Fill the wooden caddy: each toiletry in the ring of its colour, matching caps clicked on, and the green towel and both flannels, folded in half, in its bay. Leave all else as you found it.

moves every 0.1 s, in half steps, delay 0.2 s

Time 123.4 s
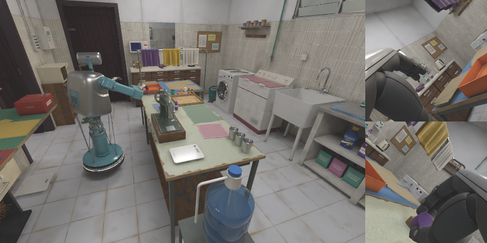C528 R391662745537577553544436563021t515527624i521561626m504564625e391637635 L289657817541571558459571442096t515512623i521394624m504394625e217685738

B450468440
B447466436
B445465433
B444465433
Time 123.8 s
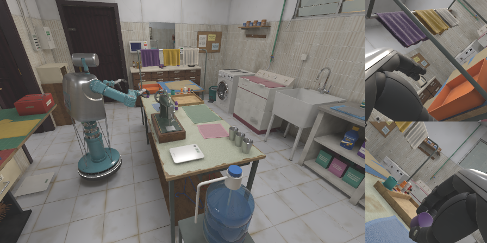C528 R402662693546577545555436553021t515527624i521561626m504564625e381636585 L315657783551571549449571451096t515512623i521394624m504394625e230685718

B445466435
B448468438
L500500502 B453470442
R500500502498502500500 B458472448
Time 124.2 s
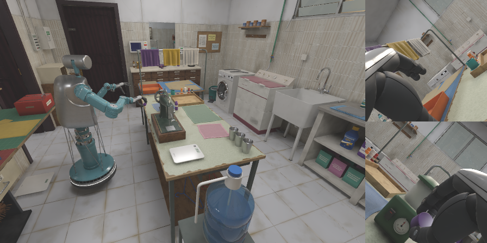C528 R403662641553577536564436543021t515527624i521561626m504564625e366636545 L334657745559571539441571461096t515512623i521394624m504394625e237685700

B464476456
B471481465
R501500504500500500500 B479486474
B488491484
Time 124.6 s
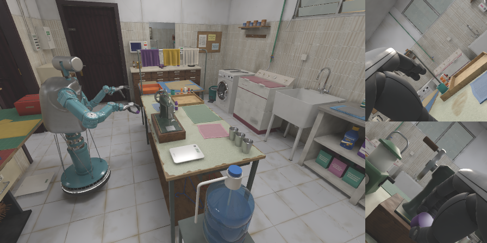C528 R396662597558577527570436532021t515527624i521561626m504564625e344637506 L344657711564571530436571471096t515512623i521394624m504394625e242685680

B496496494
B500497500
R500500502 B500493500
B500487499
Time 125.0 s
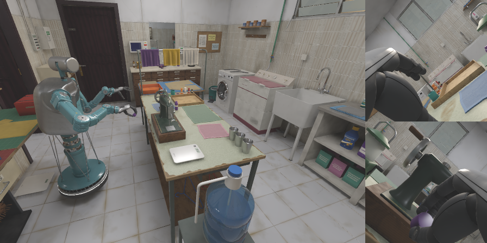C528 R394662586559577525571436529021t515527624i521561626m504564625e335637494 L346657702565571527435571473096t515512623i521394624m504394625e243685673

B500481499
B500476499
B500472498
B500468498
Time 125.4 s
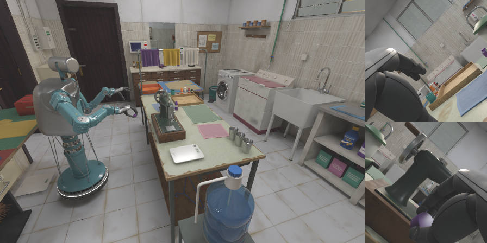C528 R396662580559577525571436529021t515527624i521561626m504564625e337637490 L349657696565571527435571473096t515512623i521394624m504394625e245685668

B500463498
B500458498
B500454498
B500451497
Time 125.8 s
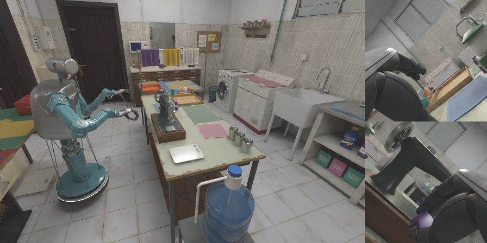C528 R403662563559577524571436529021t515527624i521561626m504564625e344637471 L356657679566571527434571474096t515512623i521394624m504394625e253685651

B501447497
B501443497
B500440497
B500438497
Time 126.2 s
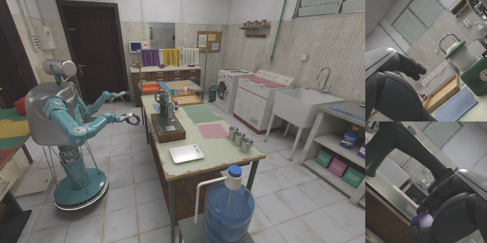C528 R411662543560577524571436528021t515527624i521561626m504564625e350637455 L365657659566571526434571474096t515512623i521394624m504394625e260685635

B501436497
B501433496
B500431496
B500430496
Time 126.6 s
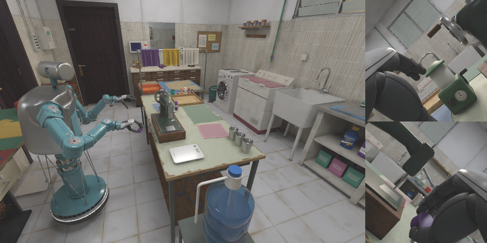C528 R421662515560577523572436528021t515527624i521561626m504564625e360637428 L376657632566571526434571475096t515512623i521394624m504394625e271685609

B501429496
B501428496
B500427497
B500427497
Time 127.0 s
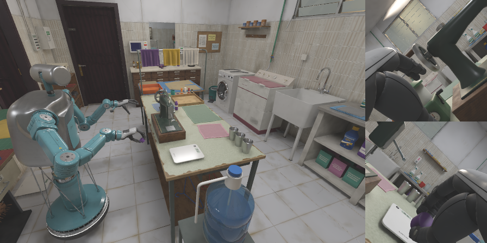C528 R433662484560577522572436527021t515527624i521561626m504564625e370637398 L389657601566571525434571476096t515512623i521394624m504394625e284685580

B501428496
B501429496
B500429496
B500431496
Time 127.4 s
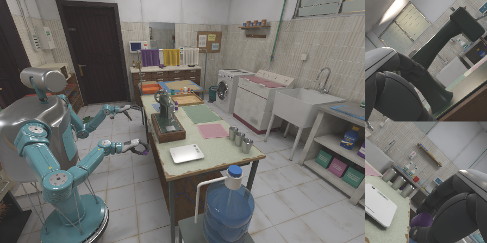C528 R444662451560577522572436526021t515527624i521561626m504564625e380637366 L402657569567571524433571476096t515512623i521394624m504394625e296685549

B501433496
B501435497
B500437497
B500440497
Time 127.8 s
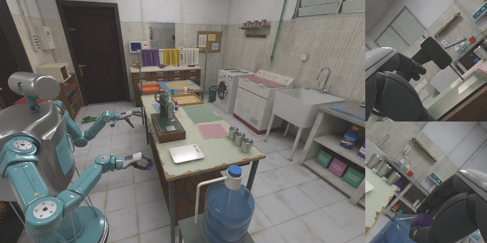C528 R456662417561577521573436525021t515527624i521561626m504564625e392637329 L415657535567571523433571477096t515512623i521394624m504394625e311685513

B500443497
Rt503518495m501493497 B501446497
B501449497
B500453498
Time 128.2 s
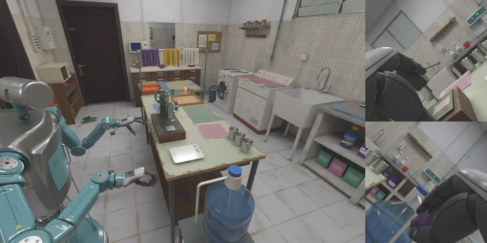C528 R463662394561577521573436524021t515527624i521561626m504564625e398637309 L424657513567571523433571478096t515512623i521394624m504394625e318685494

B500458498
B500462498
B501467498
B501471498
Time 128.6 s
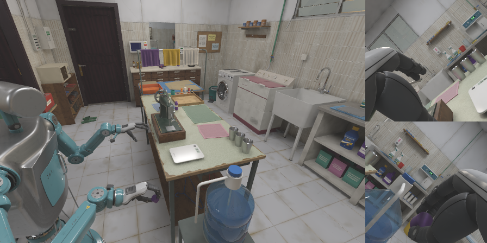C528 R470662372561577520573436524021t516527624i521561626m504564625e405637285 L432657491567571522433571478096t515512623i521394624m504394625e327685470

B500476499
B500481499
B500486499
B500491500
